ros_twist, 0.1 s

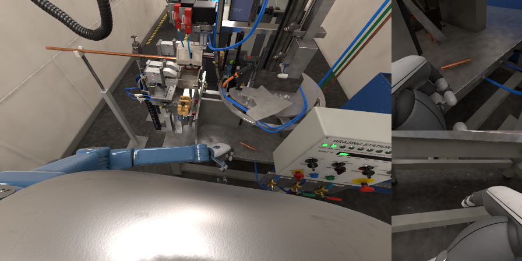R 375 -45 493, 15 40 -91, 86 -51 -8, 136, tips 86 -28 159, 33 175 164, 6 212 151, -14 54 83, -30 53 77. L 512 -126 692, -19 -40 -90, -91 42 0, 19, tips 24 -38 155, 24 -95 156, 9 -62 105, -14 -57 94, -30 -55 85. Camera 125 10 1569, 56 9 -82, 15 -99 0

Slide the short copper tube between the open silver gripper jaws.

right_twist: {linear: {x: 0.000, y: 0.000, z: 0.000}, angular: {x: 0.00, y: 0.00, z: 0.00}}
right_gripper: {position: 0.136}
right_thumb: {thumb_x: 0.000, thumb_y: 0.000, thumb_z: 0.000}
right_index: {index_x: 0.000, index_y: 0.000, index_z: 0.000}
right_middle: {middle_x: 0.000, middle_y: 0.000, middle_z: 0.000}
right_ring: {ring_x: 0.000, ring_y: 0.000, ring_z: 0.000}
right_little: {little_x: 0.000, little_y: 0.000, little_z: 0.000}
left_twist: {linear: {x: 0.021, y: -0.013, z: -0.003}, angular: {x: 0.00, y: 0.00, z: 0.00}}
left_gripper: {position: 0.019}
left_thumb: {thumb_x: 0.000, thumb_y: 0.000, thumb_z: 0.000}
left_index: {index_x: 0.000, index_y: 0.000, index_z: 0.000}
left_middle: {middle_x: 0.000, middle_y: 0.000, middle_z: 0.000}
left_ring: {ring_x: 0.000, ring_y: 0.000, ring_z: 0.000}
left_little: {little_x: 0.000, little_y: 0.000, little_z: 0.000}
